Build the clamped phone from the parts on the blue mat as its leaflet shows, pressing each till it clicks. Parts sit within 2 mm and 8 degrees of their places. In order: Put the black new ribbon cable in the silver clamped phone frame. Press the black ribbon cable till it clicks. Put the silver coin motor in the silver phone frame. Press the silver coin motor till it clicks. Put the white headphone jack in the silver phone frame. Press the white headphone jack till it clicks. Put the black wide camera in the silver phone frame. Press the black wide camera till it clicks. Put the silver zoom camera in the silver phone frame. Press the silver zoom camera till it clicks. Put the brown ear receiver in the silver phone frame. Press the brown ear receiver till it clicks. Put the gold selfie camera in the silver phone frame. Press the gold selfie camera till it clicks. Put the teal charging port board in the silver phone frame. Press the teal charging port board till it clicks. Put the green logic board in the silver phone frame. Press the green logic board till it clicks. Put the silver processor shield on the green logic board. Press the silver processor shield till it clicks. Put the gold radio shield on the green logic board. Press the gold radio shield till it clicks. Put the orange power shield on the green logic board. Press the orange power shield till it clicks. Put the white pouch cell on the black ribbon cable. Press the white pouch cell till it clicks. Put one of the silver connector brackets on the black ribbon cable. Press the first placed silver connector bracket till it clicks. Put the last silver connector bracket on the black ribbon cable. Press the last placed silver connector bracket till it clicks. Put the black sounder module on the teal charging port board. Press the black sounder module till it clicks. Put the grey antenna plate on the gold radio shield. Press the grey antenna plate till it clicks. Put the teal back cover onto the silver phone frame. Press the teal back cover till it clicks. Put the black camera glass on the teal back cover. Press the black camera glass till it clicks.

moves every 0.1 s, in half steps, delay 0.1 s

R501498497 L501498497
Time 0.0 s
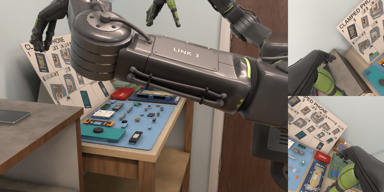C517 R520518549500600500409500541096t515488623i521606624m504606625r487607622l472604602e597521547 L449527447501600500592499460096t515512623i521394624m504394625r487393622l472396602e484515371

Rm500498500
Ri498500500m500481499r500489501l500498501
Ri496500500m500456485r500458494l502476507
Ri495500500m502445462r502437467l506446496
Rm502459456r503449447l507439468
Ri498500500m502483469r502477457l505462455
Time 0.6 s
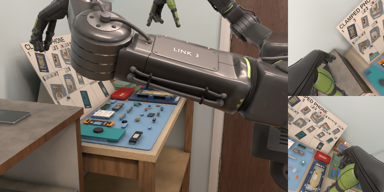C517 R520518550500600500409500541076t515488623i517605624m505552599r488550602l476562606e597521547 L449527447501600500592499460096t515512623i521394624m504394625r487393622l472396602e484515371

Rm501496487l501489465
Rm500499494l500500486
Rt500501500i500499500m500500496r500501495l500501493
Rt500512501i500489501m500500497 L506498484
Rt500514501i500488501 L514498466500496500500
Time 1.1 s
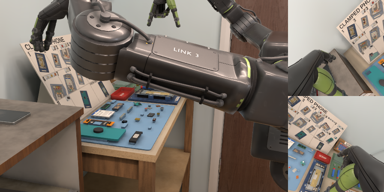C517 R520518550500600500409500541070t515489623i516604624m506544575r490540568l478539561e597521547 L449527447501600500592499460096t515512623i521394624m504394625r487393622l472396602e484515371

Rt500513499i500485495 L525498441500492500500
Rt500511493i500486488 L533496420500490500500
Rt500513485i500487483 L541496407500486500500e510496417
Rt501511485i501490488 L542498399500482500500e521484406
Rt501511489i501490494 L544498399500480500500e532474402
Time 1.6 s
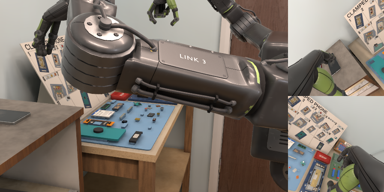C517 R520518549500600500409500541034t516513614i516579610m506544575r490540566l478539559e597521547 L457527429500600500595500469096t515512623i521394624m504394625r487393622l472396602e485516357

Rt501514495i501490499 L544498399499480498500e540470405
Rt501514498i501488500 L544498399499478498500e545476407
Rt501509499i501488500 L544498399499478498500e544490416
R501498497i501495500 L544498399499478498500e549496420
Rt501502500i501495500 L544498399499476498500e550502424
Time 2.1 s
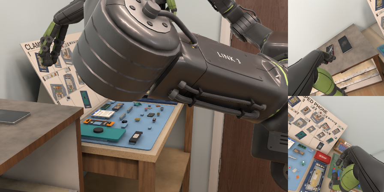C517 R520518549500600500409500541008t517530606i518562608m506544574r490540566l478539559e597521547 L470527402500600501599500488096t515512623i521394624m504394625r487393622l472396602e496511331

Rt500505500 L544496399500476500500e549512431
Rt500500499i501495498m500500499 L544496399500478500500
Rt501510494i503486492m500500497r500500497l501500498 L539498409497482499500
Rt500502500i499500500m500500501r501500500l501500500 L532498423497486499500e547516452
Ri497504502m500500501r500500501 L527496432497488499500e554506453
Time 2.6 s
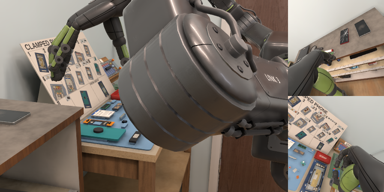C517 R520518549500600500409500541000t518536603i522551604m506544573r490540565l479539558e597521547 L481527376500600501600500508096t515512623i521394624m504394625r487393622l472396602e509515313

Rt500498502i497507504 L527496441499490498500e553504460
Rt499499501i498502501l500500501 L523496451500492500500e545506468
Rt500500501 L519496457498492501500e538506473
L513498469e529504481
L506498484500498500500e514504492
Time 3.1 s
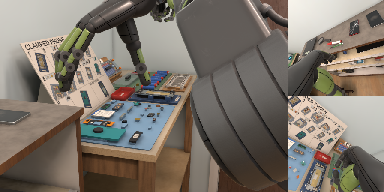C517 R520518549500600500409500541001t517535606i518558608m506544574r490540567l479539560e597521547 L487527362500600500599500516096t515512623i521394624m504394625r487393622l472396602e522517302

Le504502498
hold
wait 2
L500500500
hold
R502498499
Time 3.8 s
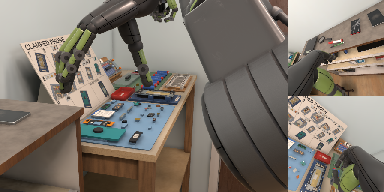C517 R520518549500600500409500541000t518535607i518558608m506544574r490540567l479539560e597521547 L488527361500600500599500517096t515512623i521394624m504394625r487393622l472396602e524518301

L500498500
hold
R500498500
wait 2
B500496507
B499488521
B499478537
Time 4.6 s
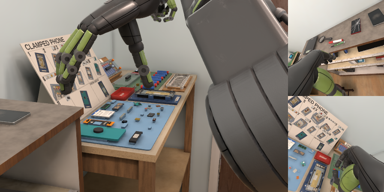C517 R518518548500600500408500539000t518535607i518558608m506544574r490540567l479539560e596521547 L488527360500600501598499518096t515512623i521394624m504394625r487393622l472396602e525518301

B499469550
B499463560
R502500506 B499459567
B500458570
B500459569
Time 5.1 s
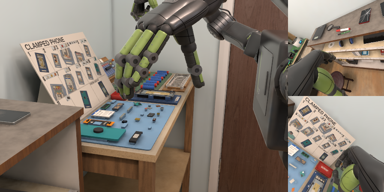C517 R500518548500600500402500519000t518535607i518558608m506544574r490540567l479539560e578521561 L510527357500600500592500538096t515512623i521394624m504394625r487393622l472396602e555518306

B500462565
B500466556
B499473545
B499482531
B499492515
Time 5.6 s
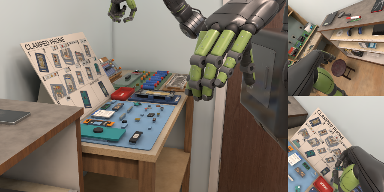C517 R480518543500600500400500498000t518535607i518558608m506544574r490540567l479539560e552521572 L531527359500600500582500557096t515512623i521394624m504394625r487393622l472396602e588518318

hold
hold
hold
hold
hold
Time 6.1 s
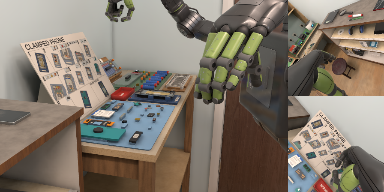C517 R479518540500600500400500496000t518535607i518558608m506544574r490540567l479539560e549521573 L532527357500600501581500558096t515512623i521394624m504394625r487393622l472396602e592518320

hold
hold
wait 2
R499500498498500501500
R496502491496500502500
R493504483494498501500
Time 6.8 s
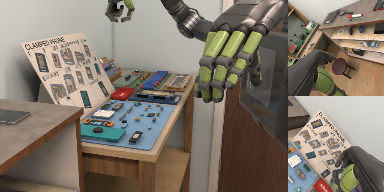C517 R479518541500600500400500496000t518535607i518558608m506544574r490540567l479539560e549521573 L532527358500600501581500558096t515512623i521394624m504394625r487393622l472396602e592518320

R488506472489496500500
R487508464484496503500e500500500
R484508457479498502500e503498501
R485510450477498501500e497500499
R483512440472496501500e495504498
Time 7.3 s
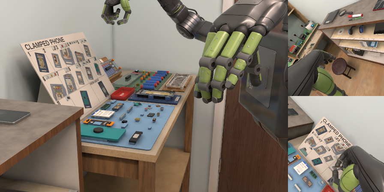C517 R476520532498599488400498494000t518535607i518558608m506544574r490540567l479539560e548521572 L532527358500600501581500558096t515512623i521394624m504394625r487393622l472396602e592518320

R482514432467496499500e495506498
R484512426462498497500e495508498
R486510421456500493500e495510498
R488508416450502491500e495508498
R489504413447502488500e495508498
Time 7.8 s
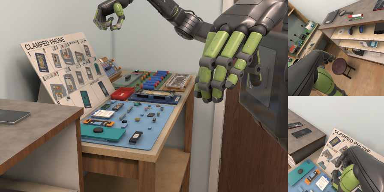C517 R471523512501590456400498493000t518535607i518558608m506544574r490540567l479539560e547523571 L532527358500600501581500558096t515512623i521394624m504394625r487393622l472396602e592518320

R492500414443504483500e495508498
R491496419438508477500e495510498
R489492424434510472500e495512498
R485490430429514467500e489514494
R481488441427518462500e489514494
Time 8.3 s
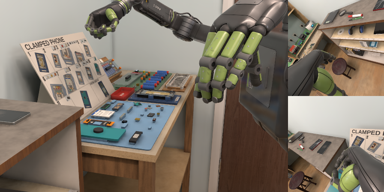C517 R468521488511552415401513496000t518535607i518558608m506544574r490540567l479539560e544525570 L532527358500600501581500558096t515512623i521394624m504394625r487393622l472396602e592518320

R474488455427520455500e491512495
R465492469425524452500e491512495
R454498485423530446500e491514495
R446510501423534442500e491514495
R438522518422536440500e491510493
